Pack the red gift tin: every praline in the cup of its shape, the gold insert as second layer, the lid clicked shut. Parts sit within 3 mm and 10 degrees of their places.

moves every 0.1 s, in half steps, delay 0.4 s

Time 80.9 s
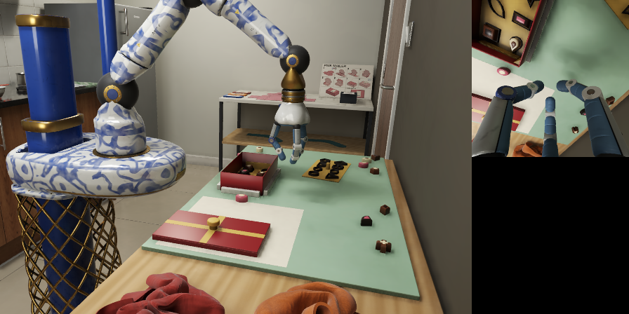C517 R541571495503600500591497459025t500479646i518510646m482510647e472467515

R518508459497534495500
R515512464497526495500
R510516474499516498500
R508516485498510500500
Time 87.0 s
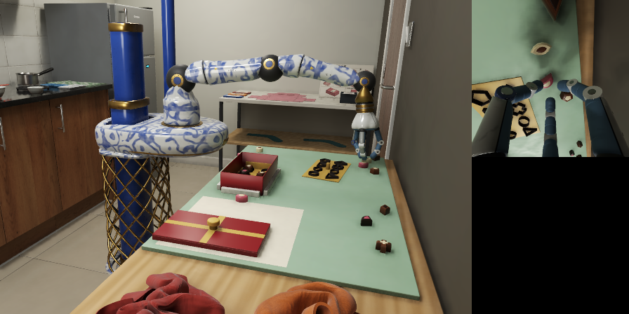C517 R616590569510598485546482413027t500478647i519511646m481511647e532521601

R500520500
R500512500
hold
hold
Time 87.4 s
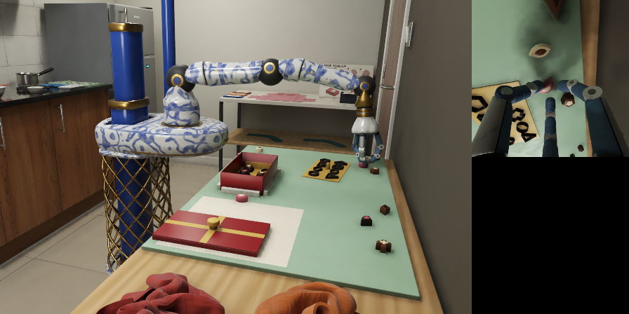C517 R617593569510598485546482413027t500478647i519511646m481511647e532524600

Rt500503500i498499500m503498500
Rt500505500i496498500m505497500
hold
Rt500505500i496498500m505497499
Rt500505500i496498500m505497499
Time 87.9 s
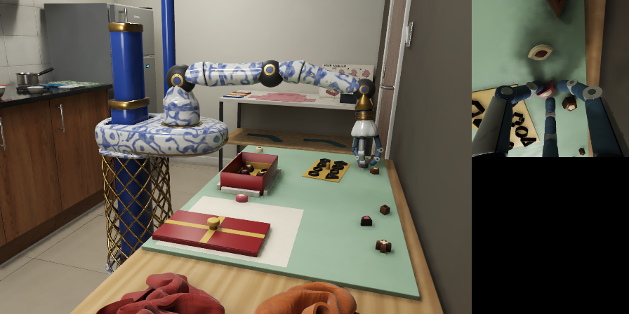C517 R617596569510598485546482413027t500478647i519511646m481511647e533526600

Rt500501500i499500500m502499499
Rt500502498i496498498m504497498
Rt500502498
R500498500i497498498
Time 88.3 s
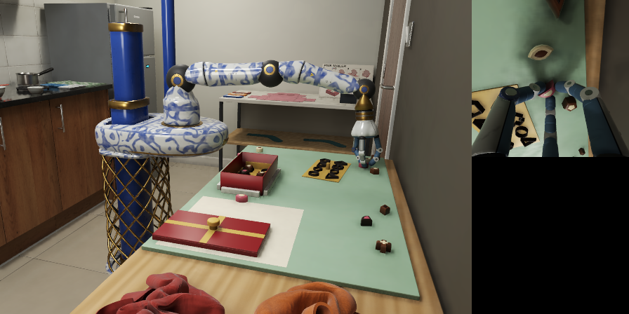C517 R617596569510598485546482413018t500483647i515509647m485509647e533526600

R498488500
R497474503
R491464519
R485460538
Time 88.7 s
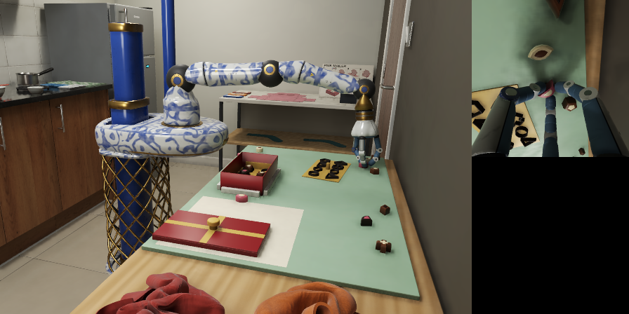C517 R617596569510598485546482413017t500483646i514508646m486509647e533526600

R471470569
R461486594
R459502595500500500500
R465516578
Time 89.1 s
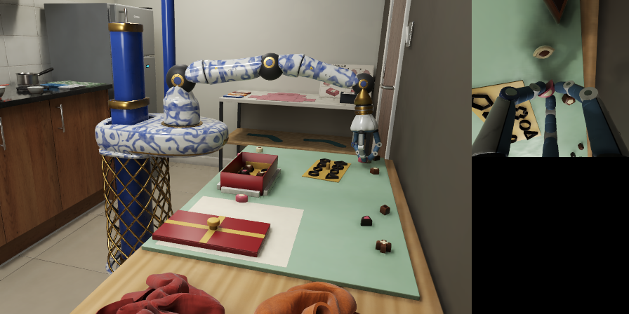C517 R615591571510598485546482413017t500483646i514508646m486509647e532520602

R478530548
R491538522t500503499i499499499m502496498
R496532507
R498520501
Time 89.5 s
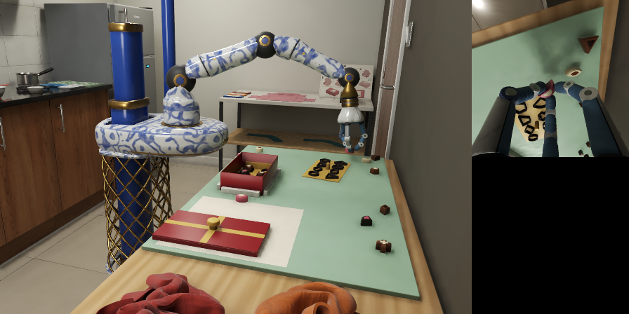C517 R608589590511598485546482413017t500483646i514508646m486509647e528501617

R498508500
R500504498
hold
hold
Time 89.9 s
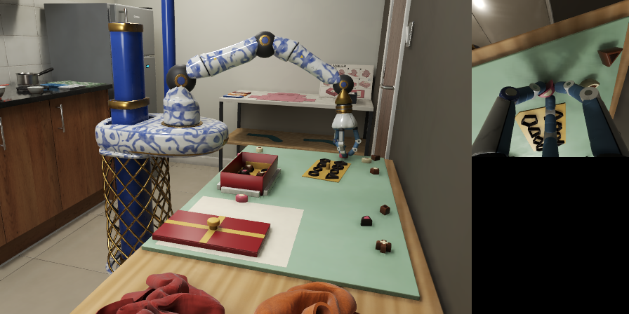C517 R606595594510598485546482413017t500483647i514508646m486508646e527501622

Rt500502499i499499500m502498499
Rt500501500i500499500m501499500
Rt500499500i501500500m499500500
Rt500498500i501501500m499501500
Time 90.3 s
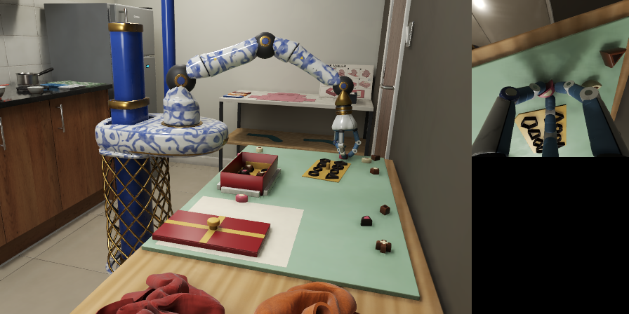C517 R606596594510598485546482413017t500483647i514508646m486508646e528501621

Rt500498500i502501500m498501500
Rt500498500i502501500m498501500
Ri501501500
Rt500499500i501501500m498501500
hold
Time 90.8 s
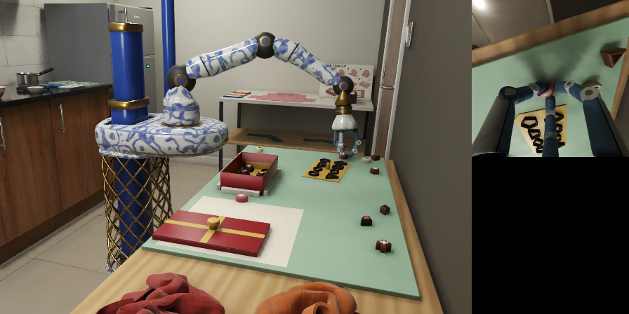C517 R606596594510598486546482413021t500481647i516509646m485509647e528501621

R500498500504498501500i501500501
R500498500507496504500
R502500499515494508500
R503502497522494511500
R503500497524492512500
R503500497522492509500
R502498499515496506500
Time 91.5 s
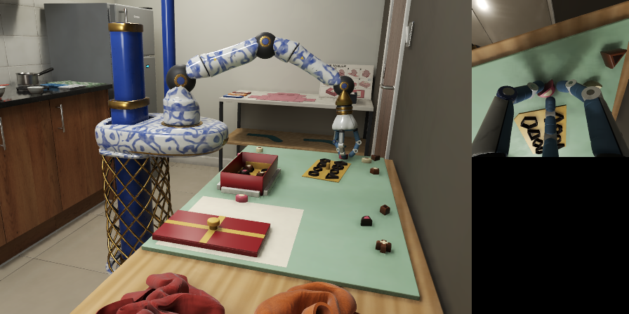C517 R606596594509599488547485413024t500480647i517510647m483510647e528502620

hold
hold
R500500500
Rt500503500i497498500m503498500
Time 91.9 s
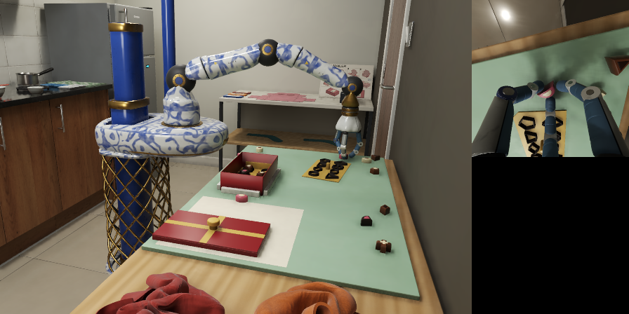C517 R606596594501600504553503415024t500480647i518510647m482510647e530509610

Rt500506500i495497500m505497500
Ri495497500
Ri495497500m503498500
Rt500503498i495498497m504497497
hold
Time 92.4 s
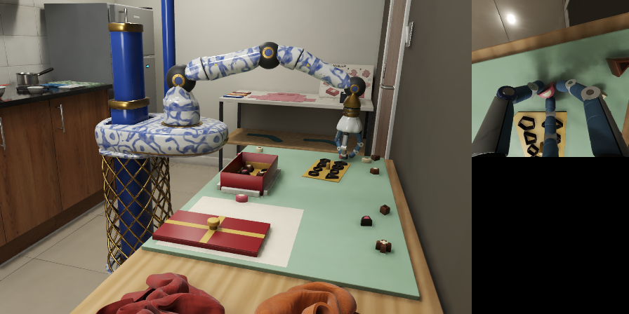C517 R606596594500600507553505415024t500480647i517510647m483510647e531510609

R500498500i496498497
R500488500i497498498
R498472500
R491452496500506500500
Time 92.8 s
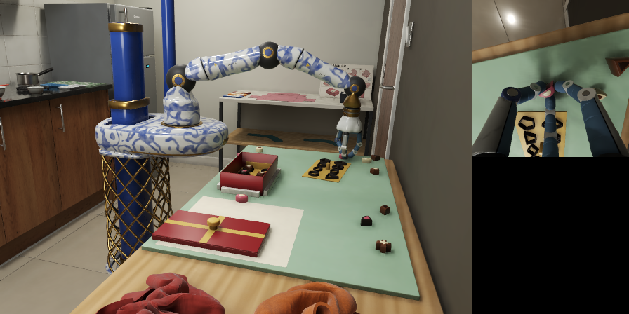C517 R606596594500600507553505415017t500483647i514508648m485509648e531510609

R478438487502512500500
R449442471503526503500
R424452455503542503500e456410502
R410466446506556501500e451412501
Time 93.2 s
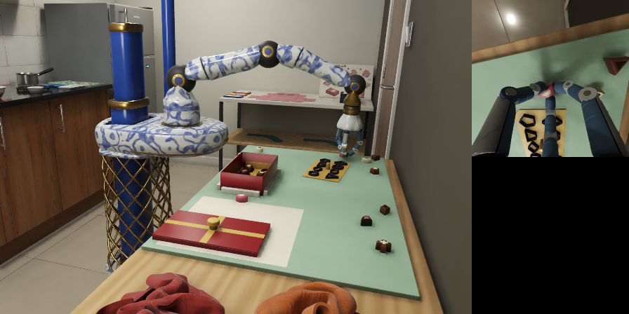C517 R606594594500600507553505415017t500483647i514508646m486508646e530508609

R404478444508568502500
R401486442508574502500
R401490442508576502500
R401492442508576500500
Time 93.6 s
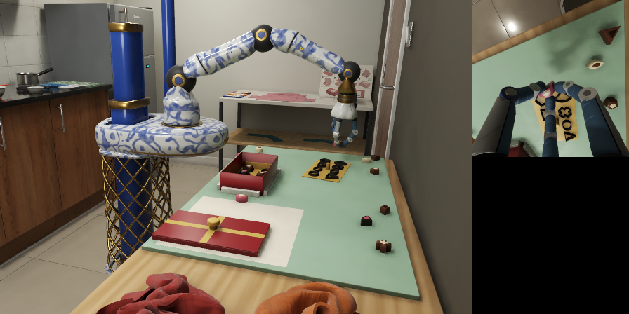C517 R597582588501600508536507407017t500483647i514508646m486508646e524493609

R403494442509576498500i498498499m502498499
R403496442507576497500
R402496444507574497500
R400498443505574495500
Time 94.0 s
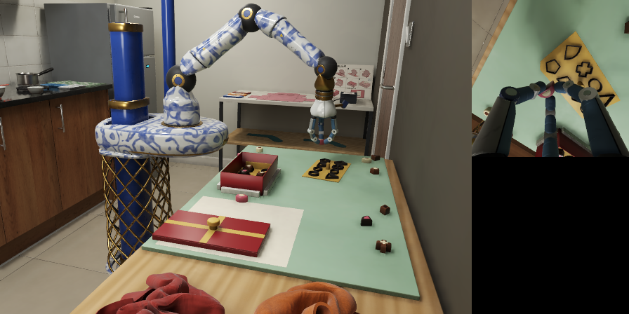C517 R576579576507599513484514402017t500483647i514508646m486508646e512477607

R400500443505574495500
R404502446503570495500
R410506448503560497500
R420512454501546496500
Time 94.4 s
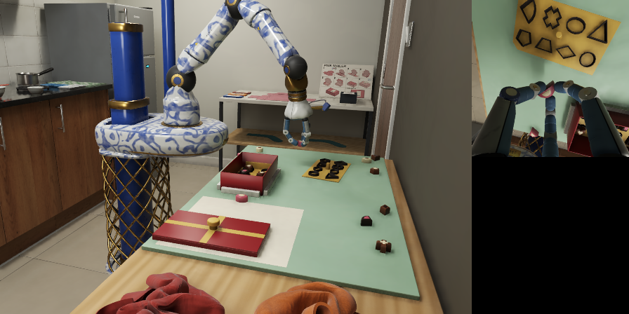C517 R556578563518598512434521427017t500483647i514508646m486508646e501467603

R437520464500532498500
R462534479500518500500
R484548490
R496552499500502502500
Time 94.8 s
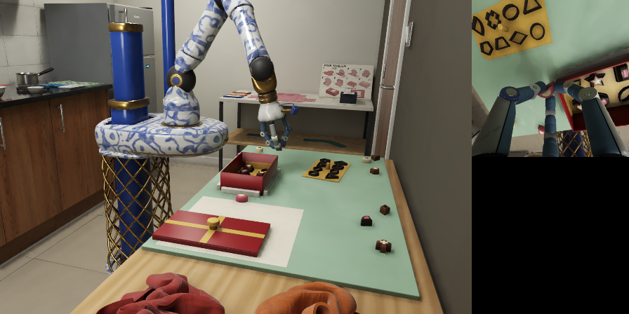C517 R535578551527596504408527470017t500483647i514508646m486508646e491461600

R498546501
R500532502
R500520500
hold
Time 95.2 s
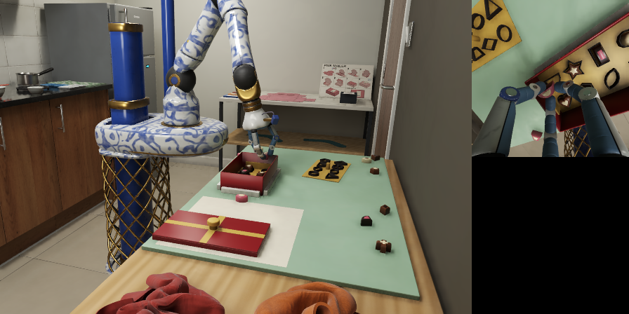C517 R526584546529596500405528485017t500483647i514508646m486508646e491463594

hold
hold
hold
R500502500501506502500
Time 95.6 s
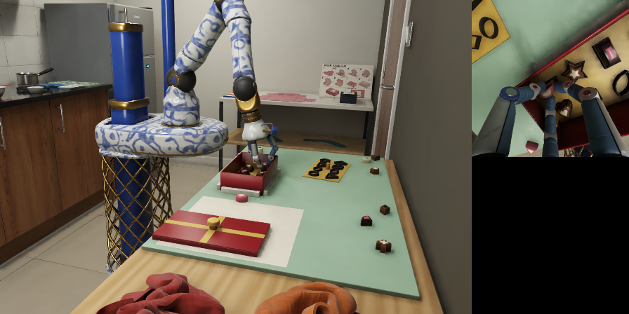C517 R526593546528596500405528485017t500483647i514508646m486508646e495466590

R500502500501510504500
R500504500501508502500
R500506500
R500506500
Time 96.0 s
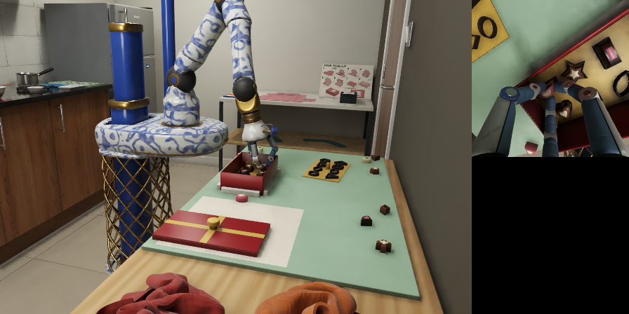C517 R526593546528596500405528485017t500483647i514508646m486508646e495466590

R500506500
hold
Rt500504498i498498499m502497499
hold
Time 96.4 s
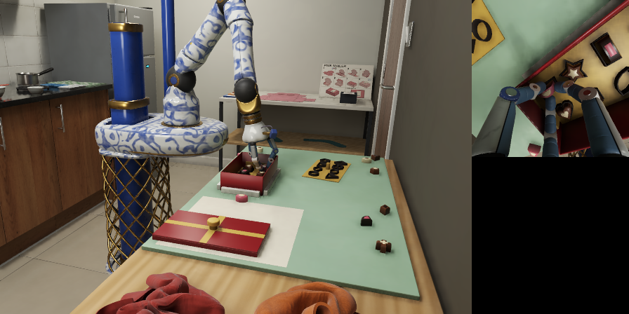C517 R526595546526596500404526491017t500483647i514508646m486509646e496467590

hold
Rt500502499i499499499m501498499
Rt500500501i499500500m500500499
Rt500499500i501500500m499501500
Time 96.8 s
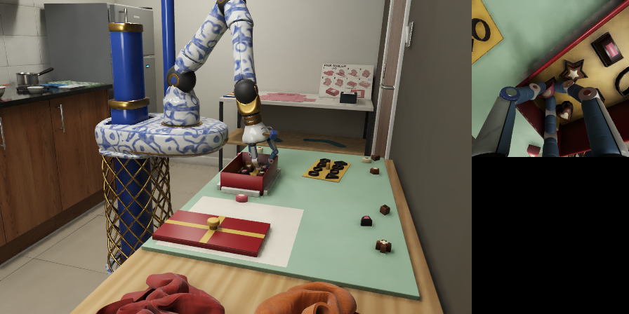C517 R526595546526596500404526491017t500483646i514508646m486509646e496468590

Rt500498500i502501500m498501500
Rt500498499
Rm498501500
Rt500499500m497501500
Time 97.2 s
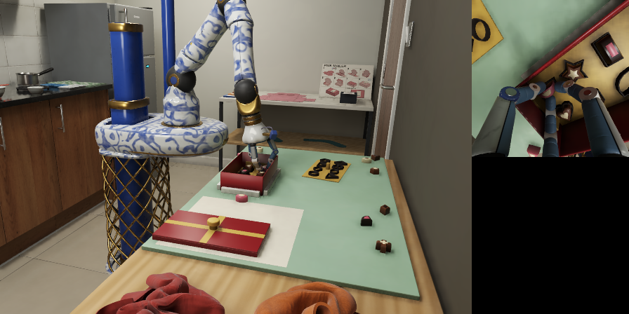C517 R526595546526596500404526490018t500482647i515508647m486509646e496468590

hold
R500490500
R502472500m497500501
R502454500m497500501
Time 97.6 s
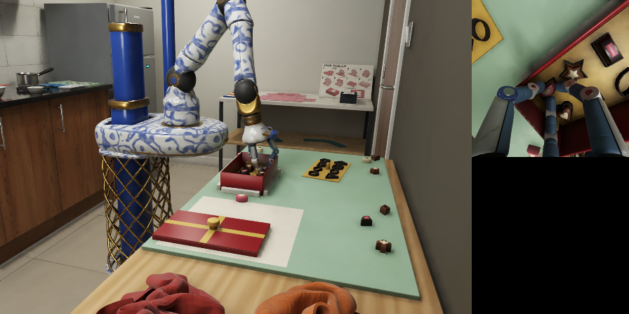C517 R526595545526596500404526490021t500481646i516509647m485510646e496468590

R502442500i501501500m500499500
R517444506498494500500
R543458516496486501500
R572474525493474503500
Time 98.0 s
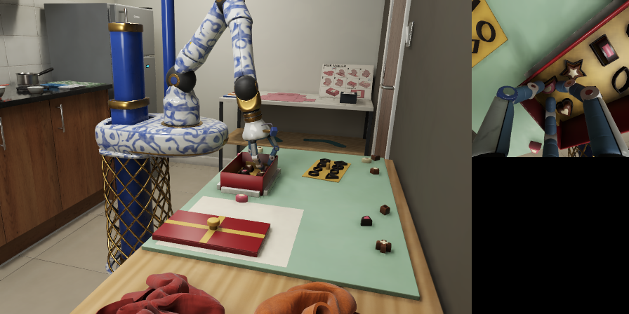C517 R526593546526596500404526490023t500480647i516509647m483511646e495466591

R595486535489458502500
R605492541485444503500
R609496542481432504500
R611498543479424503500
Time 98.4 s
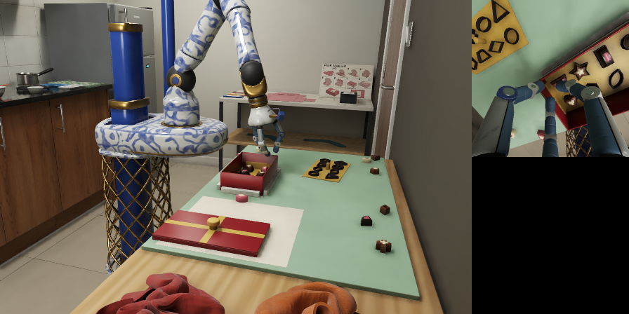C517 R532581548526597499405525483023t500480647i517510647m483510646e491462599

R611498543481422504500
R609500542481422504500
R609502542481422504500
R609502542481422504500e548546513
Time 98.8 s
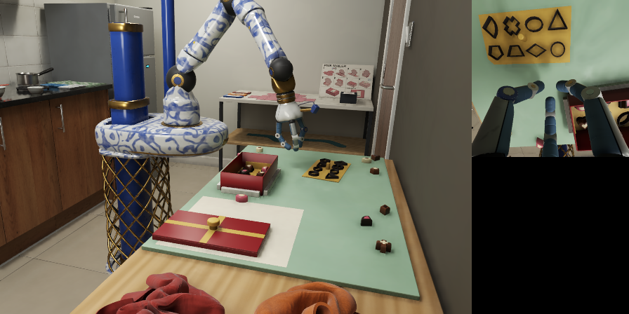C517 R555579557523597498421518441024t500480647i517510647m483510646e498465605

R611502545483422504500e551552512
R611504545483422504500e550560504
R609506542485420505500e550568497
R610510540485424505500
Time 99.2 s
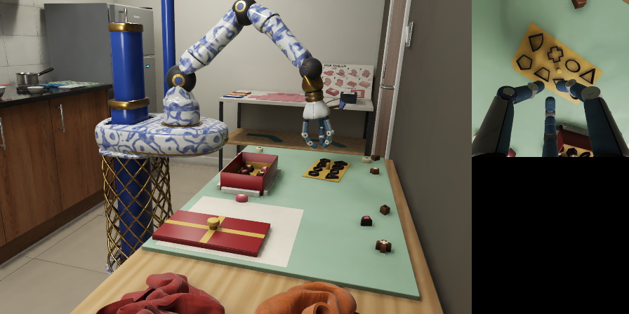C517 R578579566521598497467504406024t500480647i517510647m483510646e508473608

R610514538487430503500
R600522536489440504500
R582532528491452502500
R555536519494470501500
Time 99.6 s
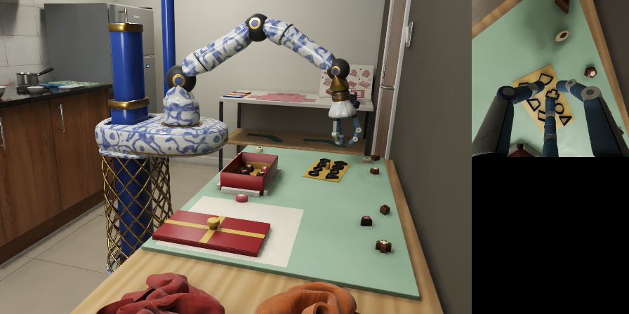C517 R602580576518598496526491404024t500480647i517510647m483510646e520486610

R527534508499484498500
R510522502
hold
R500502498500500500500
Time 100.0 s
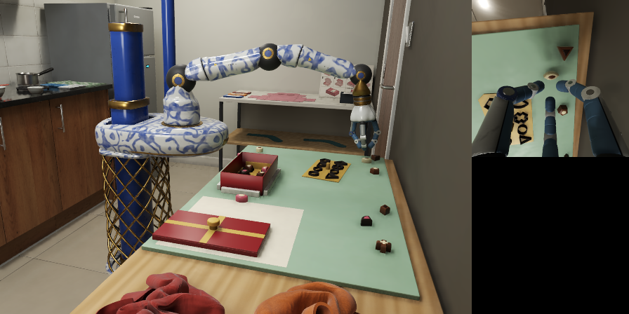C517 R621586584516599494562485423024t500480647i517510647m483510646e531511606

hold
hold
hold
hold
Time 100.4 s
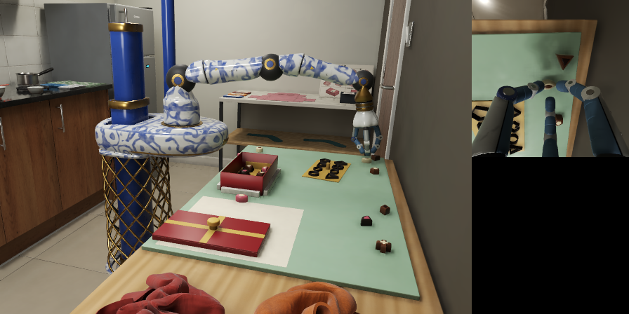C517 R623590584517598495566485426024t500480647i517510647m483510646e533520605

R500504500t500497500i502502500m498502500
R500510500
R498520500498498500500
R498524500
R498522500i501500500
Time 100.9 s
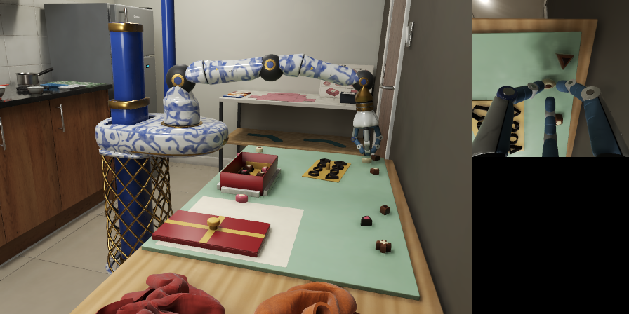C517 R623590584517598495566485426024t500480647i517510647m483510646e533521604

R500518500
R500512500
hold
hold
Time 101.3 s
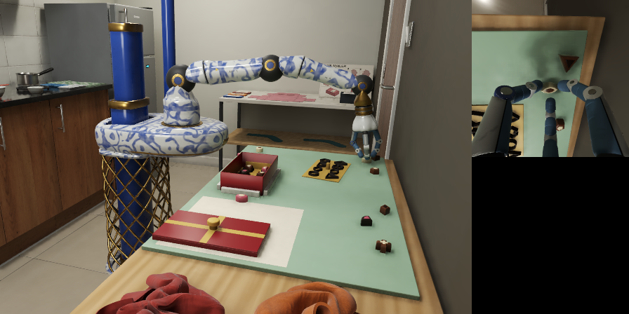C517 R622594584517598494566484427029t500477647i519511647m481512646e533521605

hold
Rt500505500i496498500m503498500
hold
Rt500505500i496498500m503498500
Rt500505500i495497500m503498500
Rt500505500m503498500
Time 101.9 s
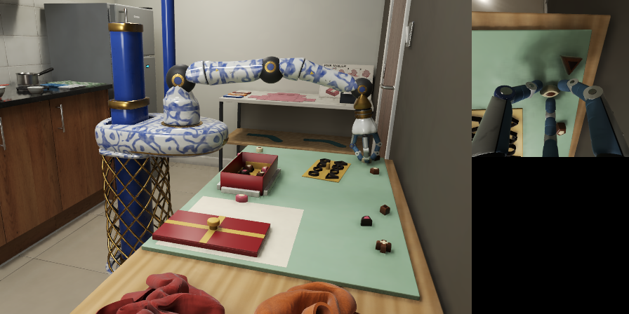C517 R623596584517598494566484427029t500477647i520511647m481512646e533523605

Rt500505500i495497500m503498500
Rt500501500i499499500m500499500
Rt500503498i496498498m504497498
R500494500
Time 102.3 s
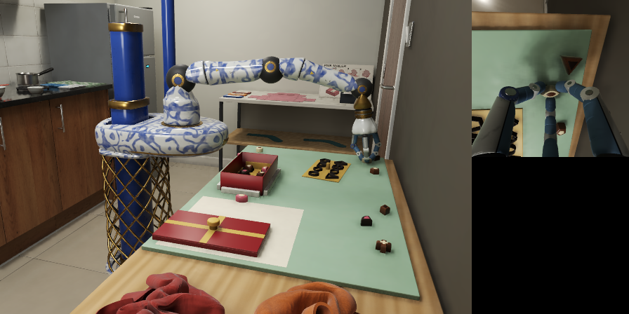C517 R623596584517598494566484427020t500483647i516509647m484510646e533523605

R500480500
R495460497t500502499
R483440492500502500500
R460432480500504500500
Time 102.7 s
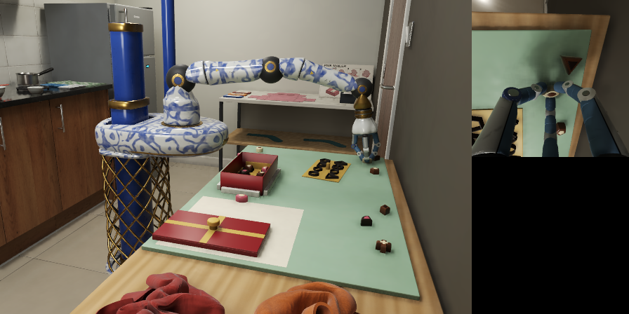C517 R623596584517598494566484427016t500485647i513508647m484509647e533523605

R428438466500506502500
R404452455499510504500
R393468450499514504500
R389480447499516506500
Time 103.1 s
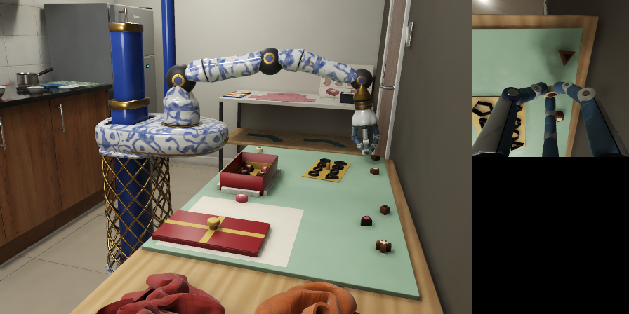C517 R620587583518598494565484426015t500486646i513507647m484509647e532515606

R388486445501518506500
R390490445501518506500
R388492443501518506500
R388496443500520508500
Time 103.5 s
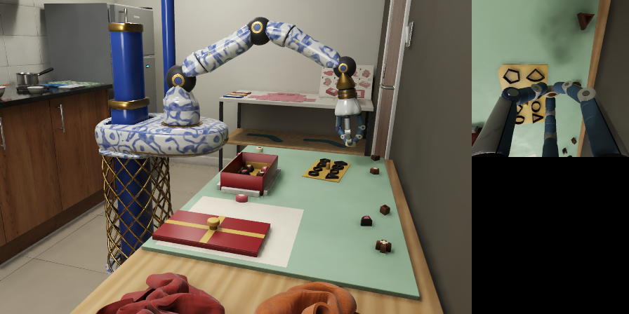C517 R600578573516598492559484421015t500486646i513507647m484509647e521489607

R390498445500520508500
R390498443499520506500
R390500443499518506500
R390502443501518506500i497500499
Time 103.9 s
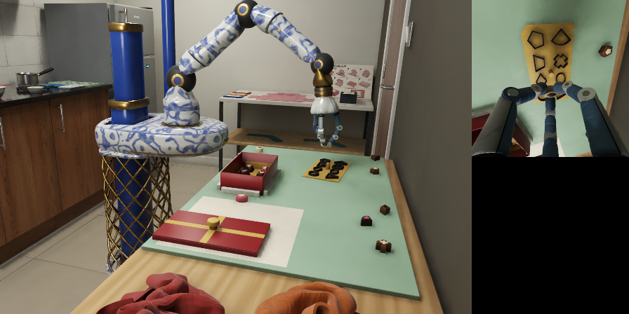C517 R576576561512599491549486414015t500486646i513507647m484509647e510475605

R390504443501520506500e471482483
R390506445501520506500e474486481
R392508445501518506500e475490476
R392514445501516506500e476494470
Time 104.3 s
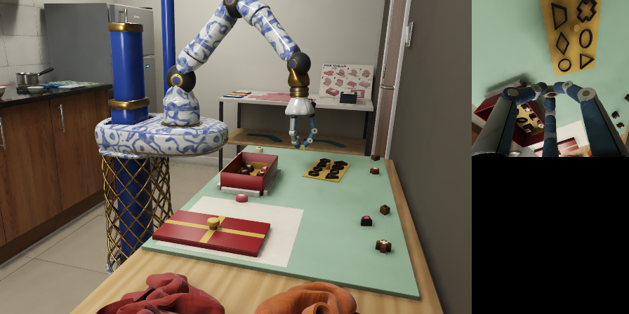C517 R552576549507599489537487408015t500486646i513507647m484509647e501467602

R392520445501514504500e480498464
R402530452501512504500
R421544461501510502500
R448552475500506502500
